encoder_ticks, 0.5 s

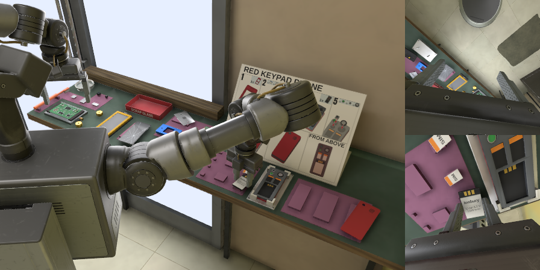R joints -12 111 -14 124 -56 3 -11, 311 -543 31, 0 0 -100, -71 -71 0, 41. L joints 155 -2 -118 103 -39 56 -154, 387 -16 331, 0 0 -100, 0 100 0, 110. Torso joints 801. Base. Camera -608 -363 941, 79 -4 -61, -6 -100 -1
1910,3310,1886,3454,1405,2080,1924,41,3811,2020,703,3225,1604,2682,295,110,801,0,0,2048

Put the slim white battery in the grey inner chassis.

2077,3351,1693,3416,1437,2137,1751,39,3811,2019,703,3224,1604,2682,295,110,801,0,0,2048
